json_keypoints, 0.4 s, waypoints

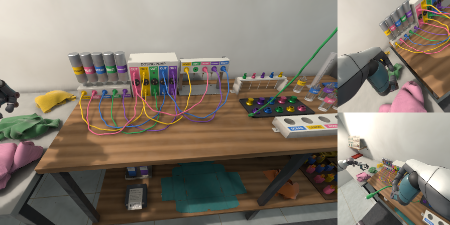R 542 -346 1306, -26 58 -77, 91 41 0, 0, tips 23 49 135, 28 64 136, 9 56 78. L 682 479 939, 0 0 -100, -99 17 0, 5, tips 24 -40 133, 27 -76 136, 9 -54 93. Base. Head -5 38. Camera 262 -7 1247, 78 -6 -62, -8 -100 0
{"right": {"points": [573.5, -416.3, 1398.1, 532.6, -350.4, 1306.0, 550.8, -342.2, 1305.9], "thumb": [23.5, 49.3, 134.9], "index": [27.8, 64.5, 135.8], "middle": [8.9, 56.0, 78.1]}, "left": {"points": [681.9, 478.4, 1058.7, 670.0, 480.9, 938.7, 694.2, 476.9, 938.7], "thumb": [24.0, -40.1, 133.2], "index": [26.7, -76.3, 135.5], "middle": [8.9, -53.8, 93.0]}, "base": [0.0, 0.0, 0.000], "head": [-0.080, 0.666]}

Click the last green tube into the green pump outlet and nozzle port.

{"right": {"points": [567.8, -332.4, 1379.7, 528.8, -267.2, 1286.2, 547.4, -259.3, 1286.2], "thumb": [27.0, 67.4, 123.5], "index": [31.4, 47.5, 124.5], "middle": [8.9, 56.6, 77.2]}, "left": {"points": [682.0, 478.6, 1058.4, 670.2, 481.1, 938.4, 694.4, 477.0, 938.4], "thumb": [24.2, -40.6, 133.2], "index": [26.7, -76.4, 135.5], "middle": [8.9, -53.9, 92.6]}, "base": [0.1, 0.0, 0.000], "head": [-0.079, 0.666]}
